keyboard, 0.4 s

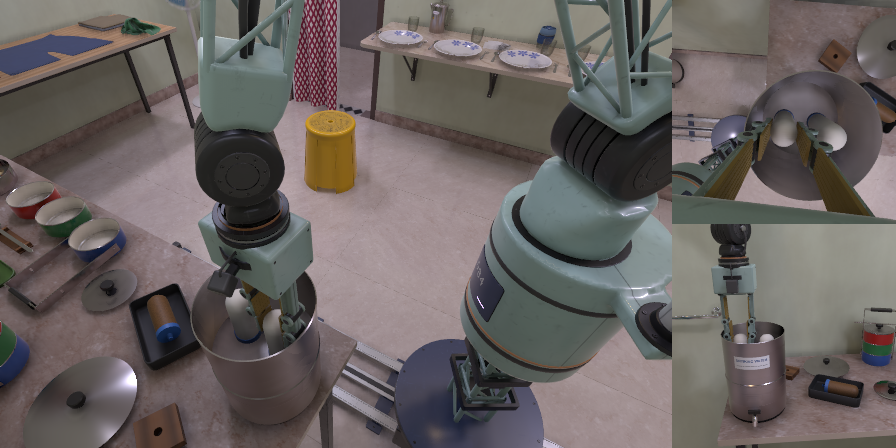R -98 546 324, 1 100 0, -83 0 56, 46. Camera 799, 0 69 72, 100 0 0

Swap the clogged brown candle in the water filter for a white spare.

> e16 x9
